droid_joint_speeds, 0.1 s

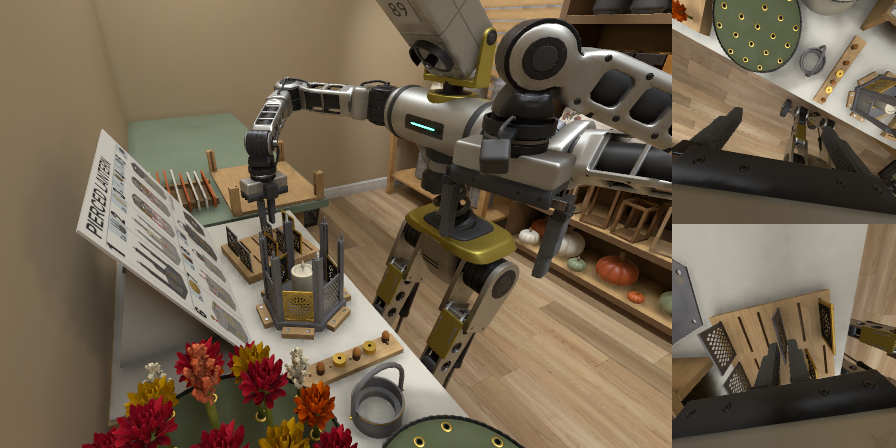R joints 93 60 -106 115 -94 78 -42, 392 -249 87, 0 0 -100, -99 -13 0, 13. L joints 149 80 -119 119 -67 111 -126, 306 352 311, 0 1 -100, 22 -98 -1, 110. Torso joints 422. Base. Camera 654 588 546, -43 -76 -48, -87 49 0

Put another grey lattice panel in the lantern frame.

[-0.03, 0.00, -0.01, -0.01, -0.02, -0.02, 0.00, 1.00, 0.00, -0.01, 0.00, 0.00, 0.00, 0.00, 0.00, 0.00, 0.000, 0.000, 0.000, 0.00]
